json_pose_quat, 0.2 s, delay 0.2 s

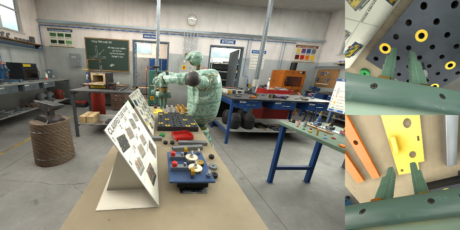R 451 -107 945, 0 1 -100, -100 8 0, 28. L 397 281 986, 0 1 -100, -87 -49 0, 21. Base. Camera 436 1483 1264, -9 -96 -27, -100 8 5
{"right": {"position": [0.451, -0.107, 0.945], "rotation": [0.002, -0.679, 0.734, 0.004], "gripper": 0.028}, "left": {"position": [0.397, 0.281, 0.986], "rotation": [0.004, -0.862, 0.506, 0.005], "gripper": 0.021}, "base": [0.000, 0.000, 0.000]}

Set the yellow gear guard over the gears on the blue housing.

{"right": {"position": [0.456, -0.134, 0.908], "rotation": [0.000, -0.667, 0.745, 0.003]}}
